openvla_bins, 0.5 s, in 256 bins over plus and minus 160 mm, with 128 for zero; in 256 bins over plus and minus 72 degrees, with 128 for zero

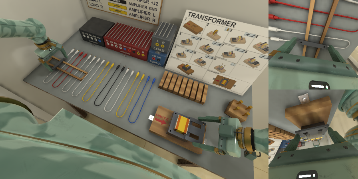R 250 161 479, -64 10 76, -43 78 -46, 95. L -447 -159 731, 0 51 86, -47 76 -45, 110. Base. Head 25 60. Camera 576, 0 -51 -86

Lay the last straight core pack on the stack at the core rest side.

96 115 136 128 129 128 196 128 129 129 128 128 128 197 128 128 128 128 128
